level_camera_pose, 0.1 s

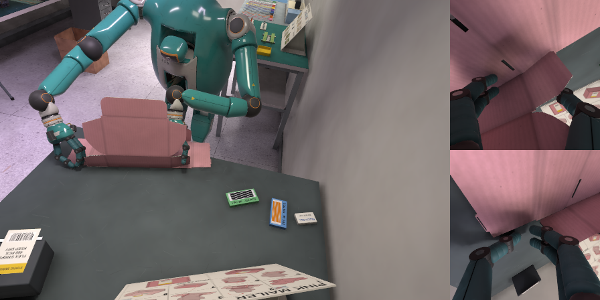R -451 735 645, 43 78 -45, 89 -45 7, 13, tips 0 -15 145, 12 15 147, -12 15 146. L -113 716 691, 2 80 -60, 85 -33 -41, 88, tips 0 53 146, 12 -52 146, -12 -51 146. Base. Camera 1558, 8 68 73, 99 -12 0
R387684411543578455589455507013t500500500i500500500m500500500 L472679423502580440585467459088t500500500i500500500m500500500 B500500500

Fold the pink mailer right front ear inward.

R387685413543578456589455507015t500499501m500501500 L472682423504580441584465459092t500498499i500490499
